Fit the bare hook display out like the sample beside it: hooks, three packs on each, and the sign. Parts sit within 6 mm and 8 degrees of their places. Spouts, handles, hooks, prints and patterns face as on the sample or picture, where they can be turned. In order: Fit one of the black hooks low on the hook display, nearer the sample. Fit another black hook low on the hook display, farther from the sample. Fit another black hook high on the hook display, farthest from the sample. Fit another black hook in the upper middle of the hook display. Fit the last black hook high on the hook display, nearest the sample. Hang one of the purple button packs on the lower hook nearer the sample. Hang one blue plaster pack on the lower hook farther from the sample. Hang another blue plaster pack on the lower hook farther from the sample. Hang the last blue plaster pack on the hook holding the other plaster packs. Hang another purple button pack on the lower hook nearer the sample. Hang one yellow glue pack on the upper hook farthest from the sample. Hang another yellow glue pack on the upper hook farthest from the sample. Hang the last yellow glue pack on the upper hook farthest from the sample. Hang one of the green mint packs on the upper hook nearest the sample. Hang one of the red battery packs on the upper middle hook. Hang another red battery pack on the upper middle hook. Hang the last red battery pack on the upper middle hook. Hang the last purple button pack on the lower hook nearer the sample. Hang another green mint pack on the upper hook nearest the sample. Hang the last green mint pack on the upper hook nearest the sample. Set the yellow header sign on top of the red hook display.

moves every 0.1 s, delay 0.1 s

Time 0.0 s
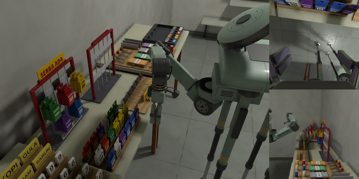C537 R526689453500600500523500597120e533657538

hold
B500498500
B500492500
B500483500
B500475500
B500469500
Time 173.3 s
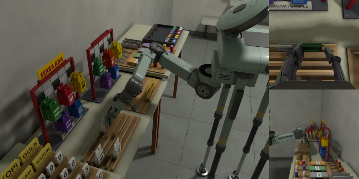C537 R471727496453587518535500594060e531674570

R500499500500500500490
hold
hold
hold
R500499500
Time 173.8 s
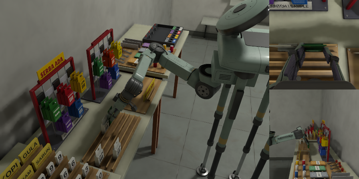C537 R471727496453587518535500594051e531674570

R500491500500500500497
R500480501e502494500
R500468504500500500496e505490501
R499460510500500500509
R499460523
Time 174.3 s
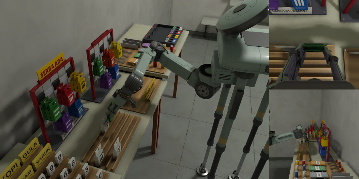C537 R471719496453587517535500594050e532671570

R499461535
R499465541
R499466544
R499467545
R498468545e523498519
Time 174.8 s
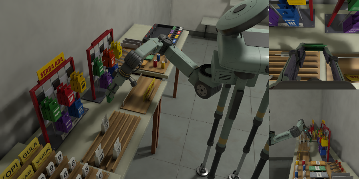C537 R470696517453587517535500594051e547664582

R498468546e521499517
R498469546
R494475542
R491483537
R489492528
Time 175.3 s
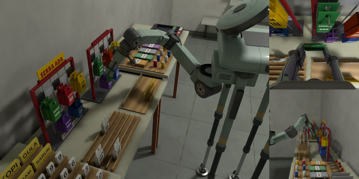C537 R469681539453587517535500594051e555663589

R489499519
R493501510
hold
R500500500
hold
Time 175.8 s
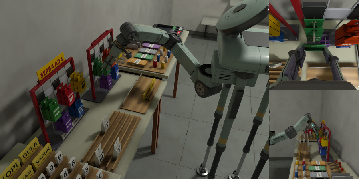C537 R465680548453587517535500594051e557664590

R498501500
R493503502
R487506504
R487508504
R490508503
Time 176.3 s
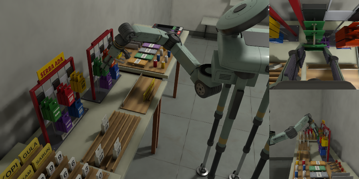C537 R461682550453587517535500594051e555665589

R495505502
hold
hold
hold
Re506492499
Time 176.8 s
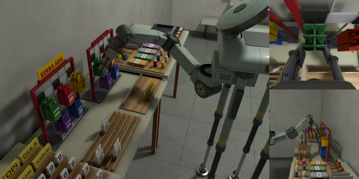C537 R459683550453587518535500594051e554666589

R500500500500499500500e511482497
Re514477496
Re513479496
hold
hold
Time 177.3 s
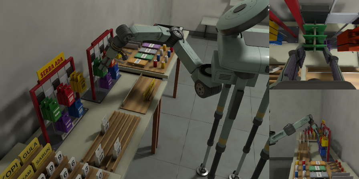C537 R459683550453587517534500594051e559657588

hold
R500500500500500500510
hold
hold
hold
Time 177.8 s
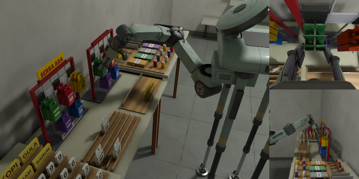C537 R459683550453587517534500594059e560657588

R506498498
R519494493e503509507
R533494492e504520514
R544501497e516520520
R544507503497503499500e524513519
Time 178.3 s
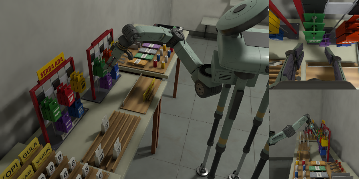C537 R472682548452586517534500594061e564663593

R532510505492509496500e518509513
R520511506488512494500
R517512507487513493500
R517511507487513494500e514502506
R516510506487513494500
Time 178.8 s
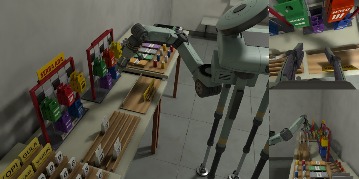C537 R485688551463593508553514583061e572667599

R516510507487513494460
R516511507487513494460
R516511506487513494460
R517511506487513494464
R517511507487513494500
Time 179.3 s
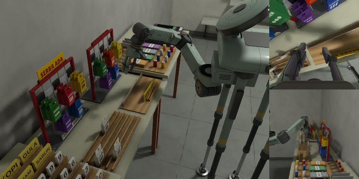C537 R493693554473596494572525565042e578671602

R516510507488513494500
R516510507487514494500
R515510506487513494500
R515510507487513494500
R516510507487513494500
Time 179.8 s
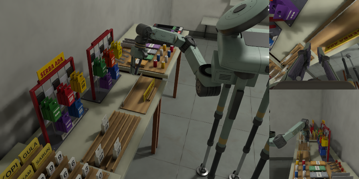C537 R502699559480595474590529534018e589681608

R516510506488512495500
R516510506488513495500
R516510507487513494500
R516510507487513494500
R515510506487513494500
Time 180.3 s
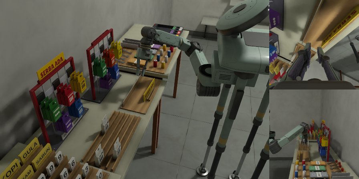C537 R511705562481588457597523504018e601691610

R515510506487513494500
R515510507487513495500
R516510507487513495500
R515511507487513494500
R514512507487513494500
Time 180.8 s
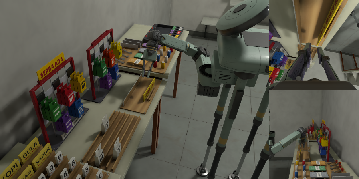C537 R520710566477578442596510475018e615703610

R514513507489511495500e527516494
R515516507491509496500
R513519507494506497500
R507520506
R503515504
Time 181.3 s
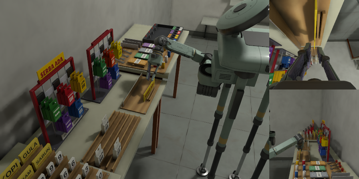C537 R526719570472570434592500461018e626712606

R501508501
hold
R500500500
hold
R500506498
R499519495
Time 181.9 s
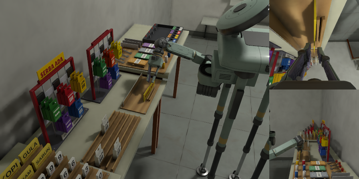C537 R526722570472571435592500461018e627714606

R498527493
R498523493
R498513495
R499505498
hold
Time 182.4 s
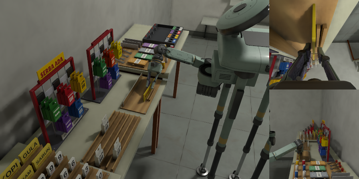C537 R526732567473571435592500461018e627720605

R500500500500500500482
hold
hold
hold
hold
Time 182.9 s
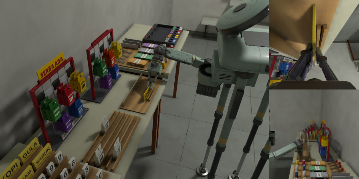C537 R526732567473571435592500461003e627720605

hold
hold
hold
hold
hold
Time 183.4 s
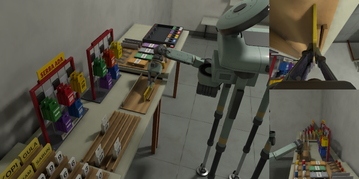C537 R526732567473571435592500461003e627720605

R500491500
R500481500
R497471499
R493464498
R486458494
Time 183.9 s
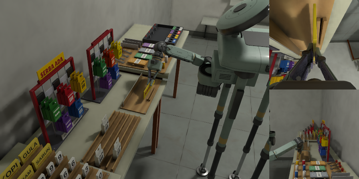C537 R525725567473571435592500461003e626715606

R478457491e473467509
R471457488500499500500
R468460487
R468463486
R467460486499500501500
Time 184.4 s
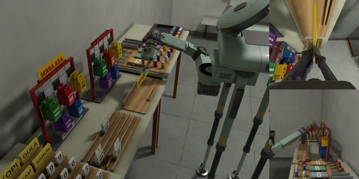C537 R511700561474571435593499462003e605695610

R467461486500499501500
R468462487
R468461487
R468461487e465470487
R468463487e465471484
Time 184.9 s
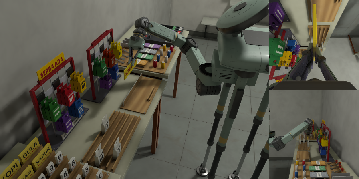C537 R493678553475571434593500464003e583678606

R468462487499499501500e464472481
R468461486e463473479
R468462486e463473475
R468462487
R468462487500500500500
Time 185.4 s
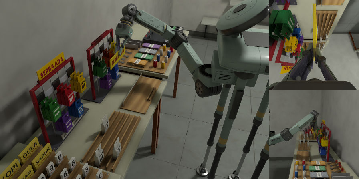C537 R477659546475571433594500465003e567666596

R470465488
R473470489501500501500
R480477492
R486484495
R493493498
